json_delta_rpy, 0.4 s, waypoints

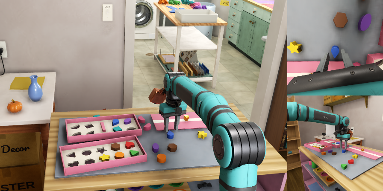R 747 129 58, 0 0 -100, -35 94 0, 38. Base. Camera -560 338 852, 90 -5 -44, -4 -100 4

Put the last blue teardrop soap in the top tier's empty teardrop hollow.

{"arm": {"position": {"x": 0.0, "y": 0.2, "z": -26.5}, "rotation": {"roll": 0.0, "pitch": 0.1, "yaw": 0.1}}, "base": {"forward": -0.2, "left": -0.1, "turn_left": 0.0}}
